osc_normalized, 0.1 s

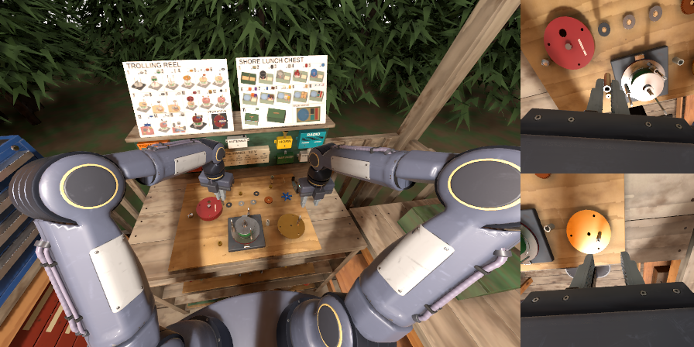R 414 -248 184, 0 0 -100, 0 -100 0, 40. L 493 83 180, 1 0 -100, -35 -94 0, 10. Base. Camera 54 -12 722, 71 -10 -70, -14 -99 0

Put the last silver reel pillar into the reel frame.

[0.000, 0.000, 0.000, 0.000, 0.000, 0.000, 0.28, -0.106, -0.088, 0.021, 0.000, 0.000, 0.000, 0.99, 0.000, 0.000, 0.000]
